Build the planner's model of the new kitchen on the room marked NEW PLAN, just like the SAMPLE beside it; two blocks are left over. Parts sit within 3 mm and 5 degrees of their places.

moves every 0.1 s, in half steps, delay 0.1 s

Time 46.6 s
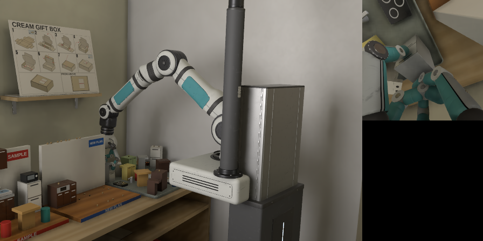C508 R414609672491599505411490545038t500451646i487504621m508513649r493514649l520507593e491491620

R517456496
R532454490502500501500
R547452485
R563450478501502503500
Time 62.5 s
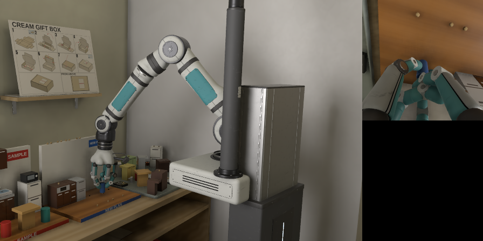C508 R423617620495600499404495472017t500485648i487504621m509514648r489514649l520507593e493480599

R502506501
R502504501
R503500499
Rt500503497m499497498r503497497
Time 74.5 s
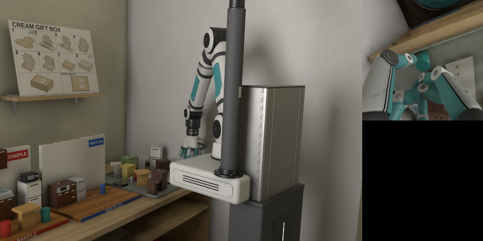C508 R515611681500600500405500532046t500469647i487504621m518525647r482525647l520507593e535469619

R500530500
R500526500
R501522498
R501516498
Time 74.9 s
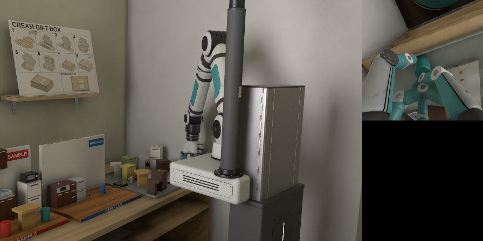C508 R515617681500600500406500533046t500469647i487504621m518525647r482525647l520507593e533472624

R503508499
hold
hold
R501498498
hold
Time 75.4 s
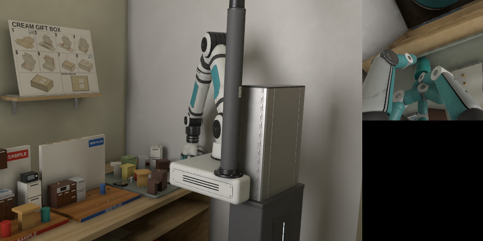C508 R515619681500600500406500533046t500469647i487504621m518525647r482525647l520507593e533473625

hold
Rt500512500m496494501r504494501
hold
Rm495494501r504494501
Rm495493498r505493499
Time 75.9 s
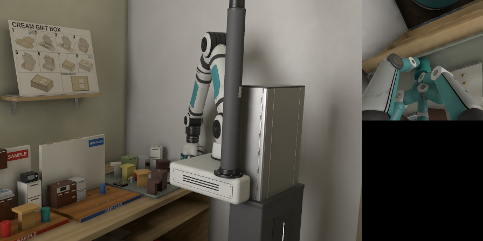C508 R515619681500600500406500533032t500479647i487504621m515521648r485521648l520507593e533473625

hold
Rt500503499m495493497r505493498
Rt500506497m493491496r507491496
Rt500508495m492491495r509491495
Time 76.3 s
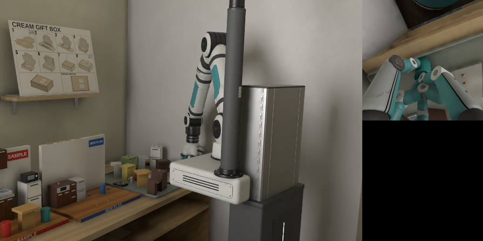C508 R515619681500600500406500533026t500479648i487504621m513516648r487516648l520507593e533473625

Rt500511493m490491495r510490494
Rt500514491m489491494r511490493
Rt500517490m488491493r512490492
hold
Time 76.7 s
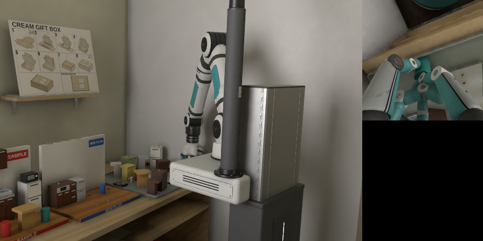C508 R515619681500600500406500533024t500480646i487504621m513516648r488516648l520507593e533473625

R501496498
R501482498
R499468497
R494456491500502500500
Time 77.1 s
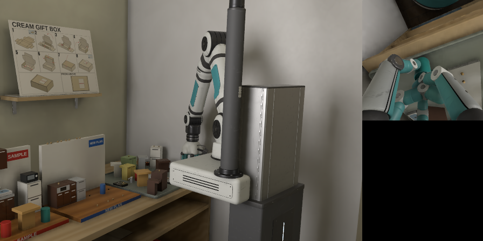C508 R515617681500600500406500533024t500481646i487504621m512517648r488517648l520507593e533472624

R484450483500504500500
R470452469500506500500
R456456454500510500500
R440456437500514500500
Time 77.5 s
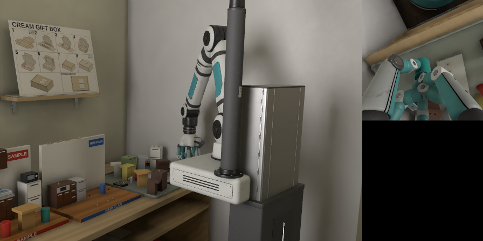C508 R510607677500600500407500536024t500481646i487504621m512517648r488517648l520507593e534468615

R429456425501518503500
R421456415501520503500
R415458410501522503500
R413466406501526503500
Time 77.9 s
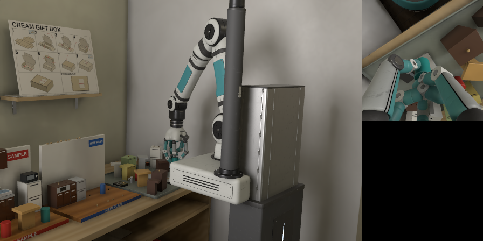C508 R491597657499600502414498551024t500481646i487504621m512517648r488517648l520507593e535463598

R410476406501526503500
R408492405500526504500
R407508407500526504500
R409526411498524503500
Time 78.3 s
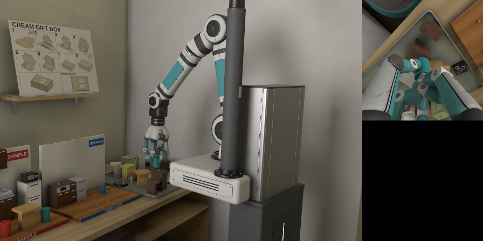C508 R471594637498600504426496567024t500481646i487504621m512517648r488517648l520507593e532462592

R412536417498522503500
R422538428500520504500
R435536438500516504500
R446534450498512503500
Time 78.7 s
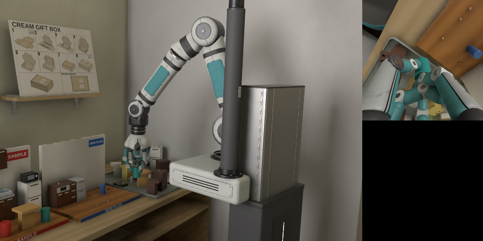C508 R454602621497600505436495577024t500481646i487504621m512517648r488517648l520507593e520465592

R456532461499508502500
R465530473499506502500
R476530482499504502500
R486530492
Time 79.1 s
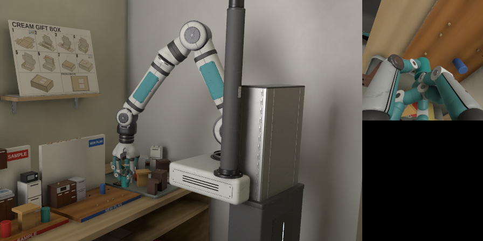C508 R446608615498600504440495580024t500481646i487504621m512517648r488517648l520507593e512468592

R496528495499502502500
R500516500
hold
hold
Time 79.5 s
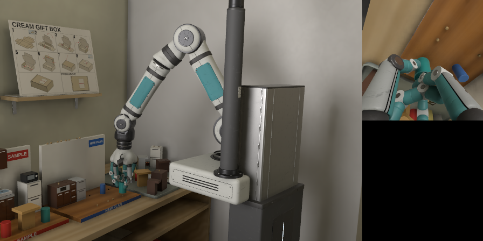C508 R444614614497600504441495581024t500481646i487504621m512517648r488517648l520507593e507471593

hold
R503498499
hold
R503502499504500500500
R504506498506500501500
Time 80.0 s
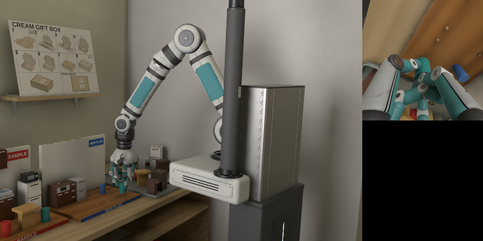C508 R444614614497600504441495581024t500481646i487504621m512517648r488517648l520507593e507471594

R504508498506500501500
R504506500504500500500
R504506500
R503508499
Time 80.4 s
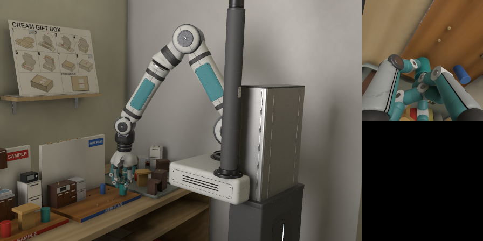C508 R445616614497600508441491580024t500481646i487504621m512517648r488517648l520507593e505471593

R502508501
R502506501
R503504499
R503500499
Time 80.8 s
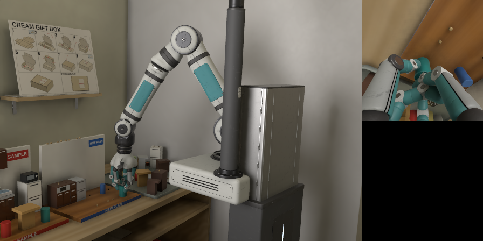C508 R445617614497600508441491580024t500481646i487504621m512517648r488517648l520507593e504472593

hold
hold
Rt500491500m505506500r495506500
Rt500490498m504506500r496506500
Rt500490497m504506499r496506499
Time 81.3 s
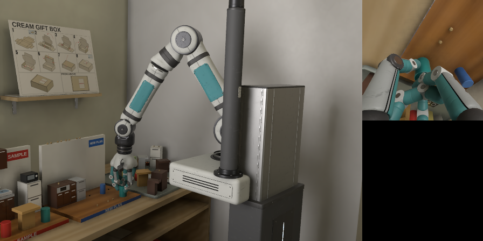C508 R445617614497600508441491580029t500479645i487504621m513518648r487518648l520507593e504472593

Rt500492499m504505500r496505500
Rt500498502m501502500r498502500
hold
Rt500502502m500499499r500499499
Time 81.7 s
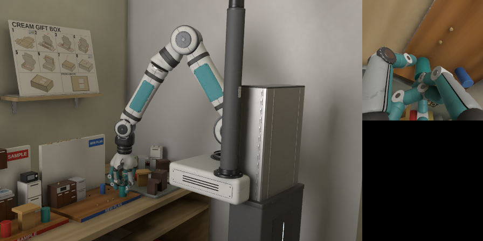C508 R445617614497600508441491580043t500470645i487504621m517524647r483524647l520507593e504472593

Rt500502501
Rt500501501
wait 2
R503482499
R503466502
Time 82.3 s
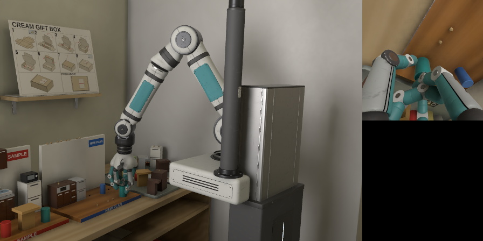C508 R445617614497600508441491580041t500471647i487504621m517523646r483523646l520507593e504472593

R506456513500502500500
R508456529498504499500
R515458547497508501500
R525462565496510500500
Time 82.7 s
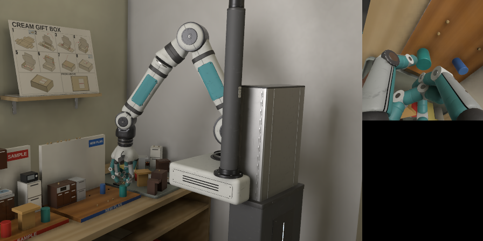C508 R445609617497600508442492581041t500471647i487504621m517523646r483523646l520507593e510469593

R535460583495514497500
R538460594495518497500
R536466593496518500500
R534476585496514500500
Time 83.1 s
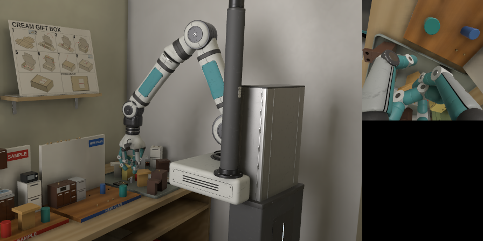C508 R452601634498600504451496587041t500471647i487504621m517523646r483523646l520507593e517467597

R529486575497512498500
R525496565498510496500
R519506552498508499500
R515514537
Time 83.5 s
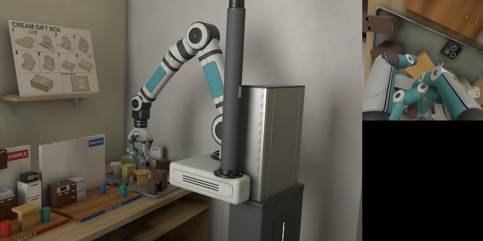C508 R458598651500600501459499591041t500471647i487504621m517523646r483523646l520507593e519468603

R509520520500502500500
R505524508
R502516501
R503504499
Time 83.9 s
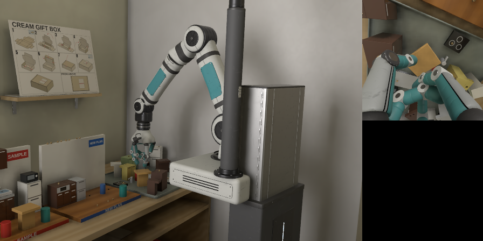C508 R460603656500600500462500592041t500471647i487504621m517523646r483523646l520507593e516470608

hold
hold
Rt500487500m505508500r495508500
Rt500484500m505507500
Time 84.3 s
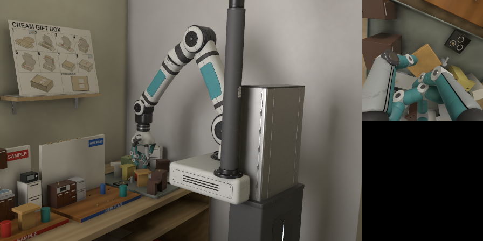C508 R460603656500600500462500592041t500471647i487504621m517523646r483523646l520507593e516470608

Rm505508500r495508500
Rm506508500r494509500
Rm506509500r494508500
hold
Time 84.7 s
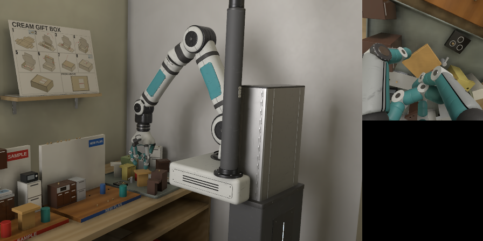C508 R460603656500600500462500592070t500456647i487504621m525534647r475534646l520507593e516470608

hold
hold
hold
R502512501
R502526501
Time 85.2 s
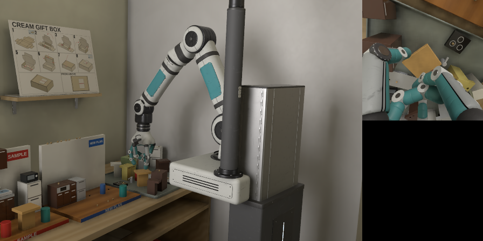C508 R460603656500600500462500592076t500455647i487504621m527538647r473538646l520507593e516470608

R502530501
R503526499501498498500
R504522500
R503516499500500500500
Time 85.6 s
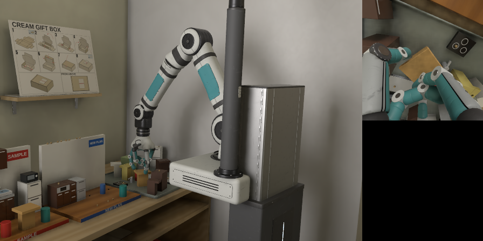C508 R460609656500600500461500592076t500455647i487504621m527538647r473538646l520507593e513472610

hold
hold
hold
hold
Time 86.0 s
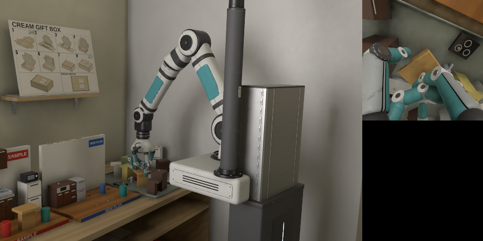C508 R460611656501600500461500592076t500455647i487504621m527538647r473538646l520507593e512473611

Rt500511500m494492500r506492500
Rt500512500
Rm494492500r506492500
Rm497495500
Rt500506499m495493500r505493500
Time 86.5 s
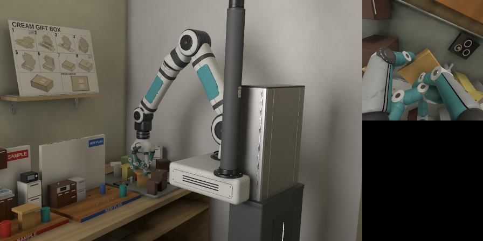C508 R460611656500600500461500592059t500465647i487504621m523532647r478532647l520507593e512473611

Rt500509498m494491499r505491499
Rt500512496m494490498r506490498
Rt500515494m494488496r506488497
Rt500518492m494488495r506487495
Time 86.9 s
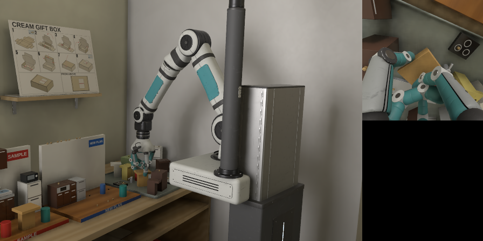C508 R460611656500600500461500592056t500465648i487504621m520530648r479529648l520507593e512473611

Rt500520490m496488495r505488495
hold
hold
R502484501
R503468499t500502500m499496498r500496498
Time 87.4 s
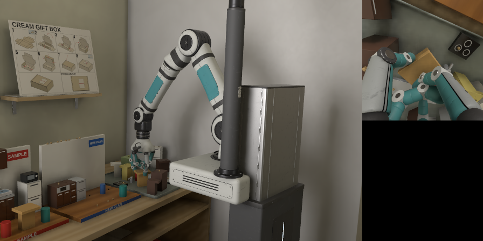C508 R460611656501600500461500592056t500466646i487504621m521530647r480531648l520507593e512473611

R497458493500498500500t500503501m498494497r500493497
R492454483500494500500t500505501m498491496r499491496
R482456465500490500500t500509499m498490496r500490496
R476460447499486502500t500514496m498490497r501491497
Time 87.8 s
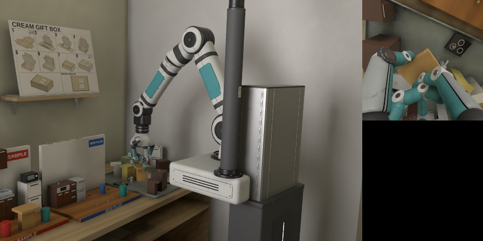C508 R459604654501600500459500591056t500463649i487504621m520529646r479528646l520507593e515470607

R470460427499480502500t500519493m498491499r503492499
R466460415500476500500
R460462402500470500500
R455470394499466502500t500507495m500499500r502500500
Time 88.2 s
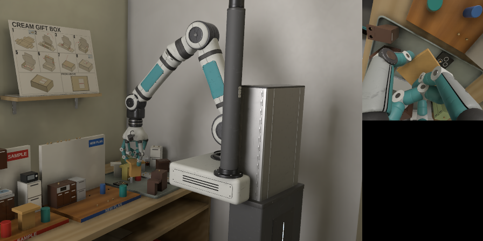C508 R451594637500600501444499583056t500464649i487504621m521529647r479529647l520507593e519466596

R454486392499466502500t500509494r503499500
R457502395500468500500t500509493m499496498r503497499
R462514410500472500500t500512493m498493497r502493498
R468522426499478502500t500513495m496490497r502489497
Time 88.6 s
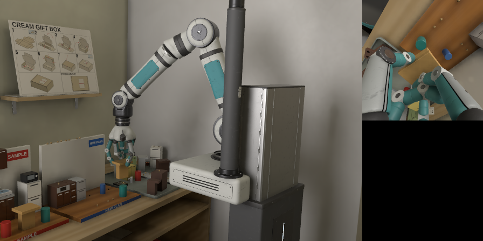C508 R441592617500600502427499569057t500466645i487504621m522531648r480532648l520507593e517466591

R477526443499484502500t500515497m495487496r501486496
R484528454499488502500
R491532469499490502500
R498534480t500503500m500497500r501497499
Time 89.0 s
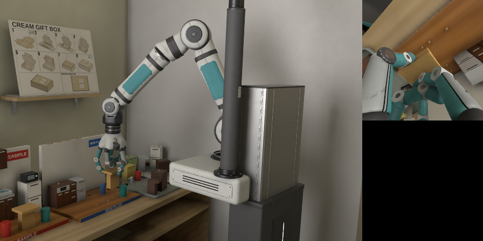C508 R435599602499600502418498558056t500465647i487504621m520530647r479530647l520507593e510468588

R499530490499496502500t500505499m500495500r502496499
R502526497t500507497m500494499r503494498
R503514499t500511496m500491498r503492498
Rt500514494m499490497r503491497
